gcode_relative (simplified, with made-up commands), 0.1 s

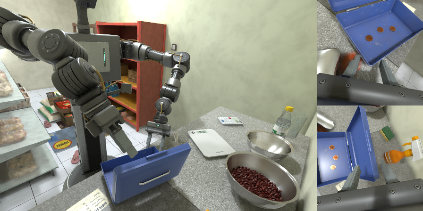R 795 -91 235, 42 39 -82, 90 -7 43, 50. L 632 109 37, 44 -53 -72, -77 -64 1, 48. Camera 1101 -234 507, -73 55 -40, 58 81 6

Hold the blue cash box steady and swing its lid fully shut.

T1 G91 G1 X0.0 Y-0.1 Z0.0
T2 G91 G1 X0.0 Y-0.1 Z0.0 A0.0 B0.0 C0.0 S47.0
